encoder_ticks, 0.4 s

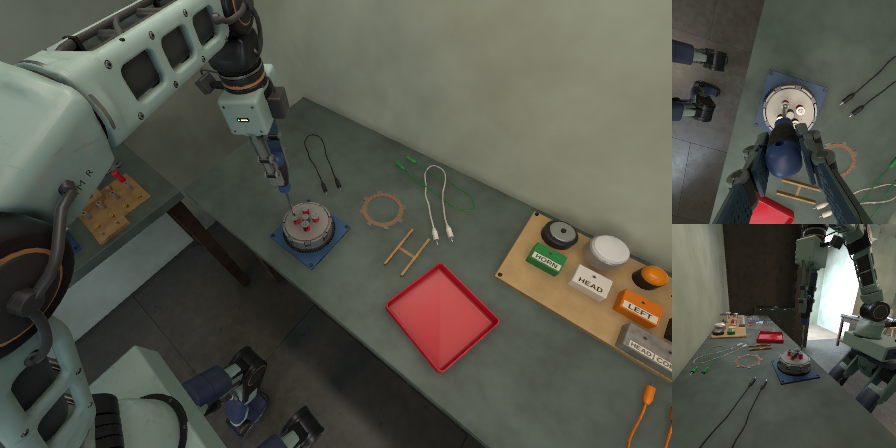R joints 18 26 48 79 -20 84 -94, 518 128 261, 0 -1 -100, 83 56 -1, 31. Torso joints 301. Base. Camera 316 -253 689, 35 41 -84, 66 -75 -9
2252,2342,2593,2950,1824,3000,973,31,301,0,0,2048

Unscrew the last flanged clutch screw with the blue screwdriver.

2200,2336,2518,2926,1856,3015,1363,1,301,0,0,2048
